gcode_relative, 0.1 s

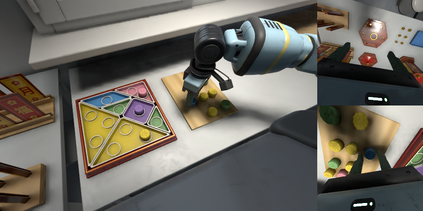R 460 -267 47, 0 0 -100, -51 86 0, 43. L 405 560 308, 0 0 -100, 0 100 0, 110. Base. Head -23 55. Camera 212 -28 455, 53 -22 -82, -39 -92 0

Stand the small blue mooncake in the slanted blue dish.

T1 G91 G1 X0.8 Y-0.4 Z-1.4
